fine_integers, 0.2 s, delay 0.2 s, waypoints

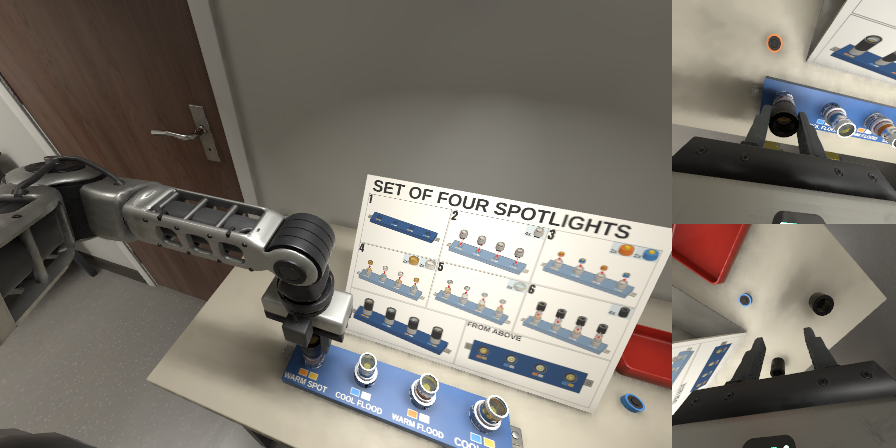R 290 -410 112, 0 0 -100, -68 -73 0, 54. L 298 111 86, -1 0 -100, -5 -100 0, 35. Base. Camera 120 23 508, 71 20 -67, 27 -96 0
28952,-41024,11212,-29241,11484,-20,5410,29777,11071,8631,-31401,846,113,3510,0,0,0

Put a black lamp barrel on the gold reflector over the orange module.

28953,-41003,11205,-29246,11643,70,5410,29806,11027,7268,-31433,847,66,5008,-42,12,9
